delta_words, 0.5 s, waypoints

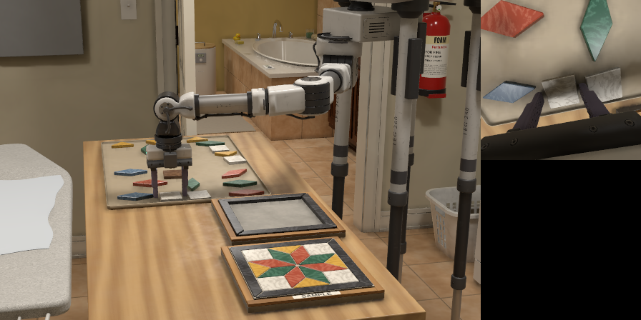R -180 632 1780, 0 100 0, 98 0 19, 62. Base. Camera 655, 0 29 96, 100 0 0

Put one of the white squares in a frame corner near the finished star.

R right 0 close 16
